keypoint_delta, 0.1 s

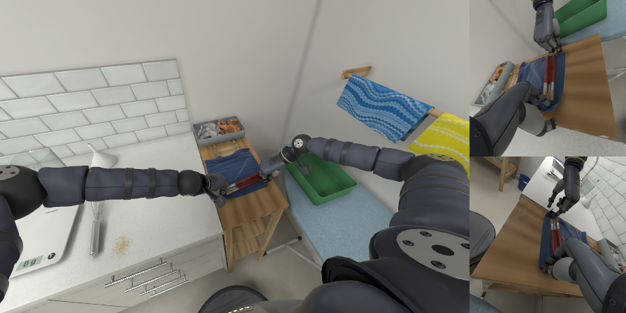R 139 586 420, 0 100 0, -100 0 -9, 0, tips 11 45 124, 17 51 126, 6 44 64, -10 41 57, -22 41 52. L -59 573 342, 0 100 0, -58 0 -81, 17, tips 15 -25 124, 15 -70 125, 6 -43 74, -10 -40 66, -21 -39 59. Base. Head -20 46. Camera 1511, 0 72 70, 100 0 0

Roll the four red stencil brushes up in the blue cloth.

R500502501501500499501501499t508536481i508464478m500501498r499501499l500500499 L500500501504501504497501495t500496500i500505500m500500500r500500499l499500499 B500500500
